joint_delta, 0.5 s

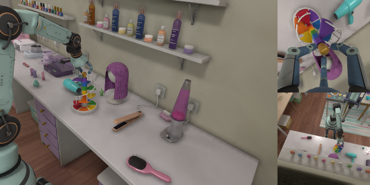R joints -11 -4 106 2 39 -9, 486 106 253, 45 15 -88, 84 27 47, 44, tips 0 -30 146, 26 15 146, -26 15 146. Torso joints 145. Base. Camera -224 -682 693, 78 43 -46, 53 -84 12

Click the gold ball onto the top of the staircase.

R504420506501575498501t500500500i500500500m499500500 B500500500
